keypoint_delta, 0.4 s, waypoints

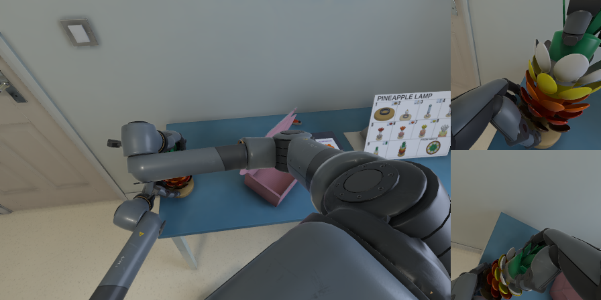R -181 530 420, 0 100 0, 24 0 97, 46, tips 17 16 124, 26 78 125, 6 79 125, -15 72 121. L -207 691 402, 59 69 41, 61 -5 -79, 43, tips 18 -5 123, 27 -84 125, 6 -44 73, -13 -41 65. Base. Head -35 50. Camera 719, 0 76 64, 100 0 0

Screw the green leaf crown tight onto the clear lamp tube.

R498500503531499482470500514t500492500i501507500m500508500r499513500 L499515500498502498503506490t499499500i500501500m500500500r500500499 B500500500 E501500
